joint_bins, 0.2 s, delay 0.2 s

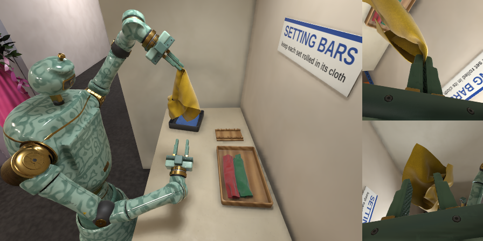R joints 41 5 -15 75 143 -78 -59, 560 -10 250, 9 92 39, -100 9 1, 35. L joints 148 14 -98 70 -114 102 136, 562 69 566, 71 -1 -70, 65 38 66, 3. Torso joints 327. Base. Camera 616 -607 786, -8 82 -57, 100 5 -5

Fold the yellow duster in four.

128 125 129 125 131 126 124 81 127 134 133 133 134 124 112 1 128 128 128 128
